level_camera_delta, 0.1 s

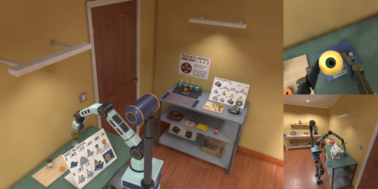R -569 1296 1618, -33 91 24, 58 0 81, 57. Base. Camera 2307, 1 48 88, 100 -1 0

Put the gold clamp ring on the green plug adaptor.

R500502499500500500491 B500500500
